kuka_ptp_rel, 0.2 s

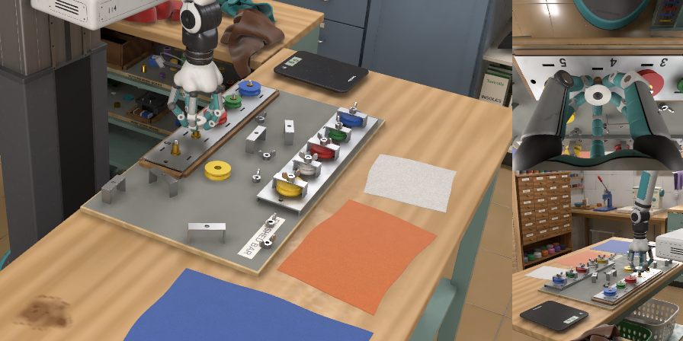R joints 7 30 135 0 15 -51, 412 -45 69, 0 0 -100, 72 69 0, 36, tips 0 -26 147, 25 -8 146, 15 21 146, -16 21 147, -24 -8 146. Torso joints 806. Camera 1429 -1388 997, -45 72 -53, 82 57 7

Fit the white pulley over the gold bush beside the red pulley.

PTP_REL {A1 0.03, A2 0.51, A3 -0.07, A4 0.01, A5 -0.46, A6 -0.03}
GRIP(21.7)
